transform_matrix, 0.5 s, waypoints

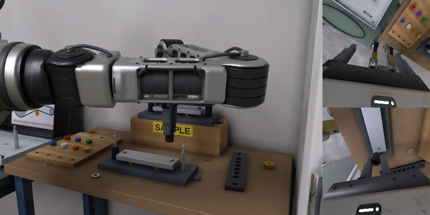R 299 -382 123, 0 1 -100, 94 -34 0, 23. L 367 168 244, 0 0 -100, 0 -100 0, 110. Base. Camera -471 -427 347, 97 9 -21, 9 -100 0
right matrix: 0.335 0.942 0.000 0.299 0.942 -0.335 0.011 -0.382 0.010 -0.003 -1.000 0.123; gripper: 0.023
left matrix: 1.000 0.001 0.000 0.367 0.001 -1.000 -0.002 0.168 0.000 0.002 -1.000 0.244; gripper: 0.110
base: 0.000 0.000 0.000

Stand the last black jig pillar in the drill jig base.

right matrix: 0.336 0.942 -0.001 0.298 0.942 -0.336 0.002 -0.420 0.001 -0.002 -1.000 0.120; gripper: 0.000
left matrix: 1.000 0.001 0.001 0.367 0.001 -1.000 -0.001 0.168 0.001 0.001 -1.000 0.244
